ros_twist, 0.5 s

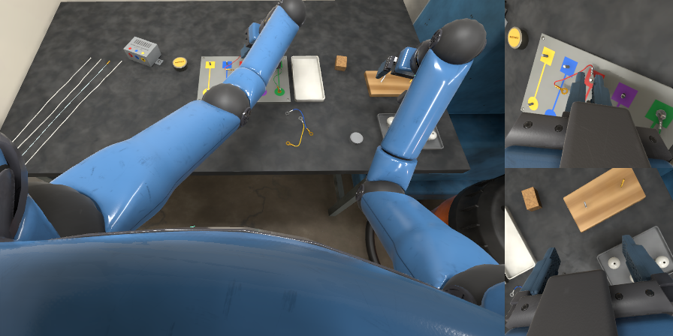R 629 -292 146, 51 -7 -86, -14 -99 0, 94. L 738 143 59, 21 55 -81, 37 -81 -45, 14. Camera 88 10 642, 39 7 -92, 17 -98 0

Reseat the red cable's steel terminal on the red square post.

right_twist: {linear: {x: 0.000, y: 0.000, z: 0.000}, angular: {x: 0.00, y: 0.00, z: 0.00}}
right_gripper: {position: 0.094}
left_twist: {linear: {x: -0.017, y: 0.008, z: -0.013}, angular: {x: -1.08, y: 0.14, z: 0.73}}
left_gripper: {position: 0.014}
